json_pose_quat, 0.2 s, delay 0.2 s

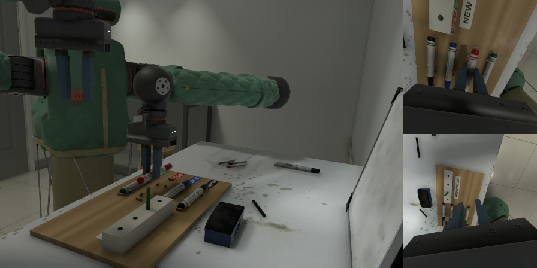R 784 -112 262, 0 0 -100, -47 -88 0, 26. L 690 59 64, 5 -2 -100, -77 -63 -3, 15. Base. Camera 1359 -171 320, -86 46 -22, 46 89 5
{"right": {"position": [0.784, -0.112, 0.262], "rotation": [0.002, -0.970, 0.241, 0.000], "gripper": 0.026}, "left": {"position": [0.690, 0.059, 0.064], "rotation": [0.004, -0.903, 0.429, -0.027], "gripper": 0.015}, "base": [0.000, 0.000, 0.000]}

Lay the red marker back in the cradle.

{"right": {"position": [0.783, -0.112, 0.263], "rotation": [0.003, -0.971, 0.241, 0.000]}, "left": {"position": [0.688, 0.062, 0.049], "rotation": [-0.006, -0.900, 0.436, -0.011], "gripper": 0.000}, "base": [0.000, 0.000, 0.001]}
